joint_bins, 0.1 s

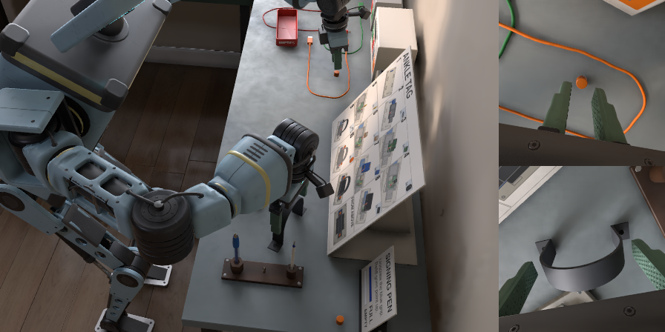R joints 125 33 -95 93 94 -87 -101, 548 -162 70, 0 0 -100, -33 -94 0, 110. L joints 121 55 -93 84 85 -82 44, 599 400 50, 13 4 -99, 27 -96 0, 25. Torso joints 358. Base. Camera 616 -924 1054, -13 66 -74, 98 20 0

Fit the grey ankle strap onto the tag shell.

125 128 127 128 126 130 128 254 128 128 128 128 128 128 128 58 128 128 128 128
